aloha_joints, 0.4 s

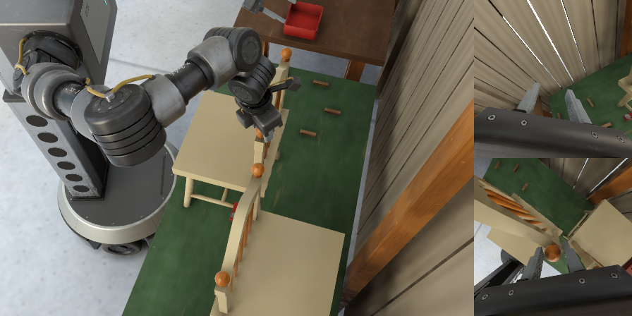R joints 129 43 -119 104 -72 23 116, 540 -318 533, 15 11 -98, 55 -83 0, 38. L joints 61 34 -50 120 -65 -61 -110, 634 141 482, 87 -27 -42, -49 -59 -64, 50. Torso joints 675. Base. Camera 468 -892 1375, 1 51 -86, 100 -1 1
[1.060, 0.586, -0.870, 2.091, -1.127, -1.061, -1.919, 0.46, 2.257, 0.753, -2.069, 1.818, -1.265, 0.394, 2.030, 0.35, 0.675, 0.000, 0.000, 0.000]

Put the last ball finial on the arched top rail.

[1.063, 0.585, -0.870, 2.092, -1.134, -1.061, -1.912, 0.46, 2.289, 0.582, -2.215, 1.678, -1.307, 0.555, 1.961, 0.35, 0.675, 0.000, 0.000, 0.000]
